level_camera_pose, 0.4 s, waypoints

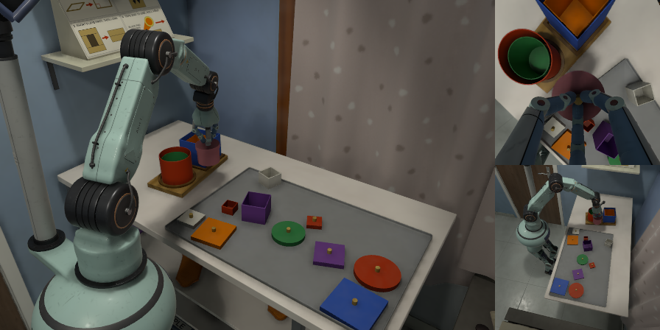R -160 655 1299, -5 97 22, 96 11 -25, 8, tips 0 -11 146, 12 6 147, -9 6 145. Base. Camera 862, -1 51 86, 100 2 0
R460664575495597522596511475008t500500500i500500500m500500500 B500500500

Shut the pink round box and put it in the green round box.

R447657578494598521597511477000t500512494i484489490m514494492
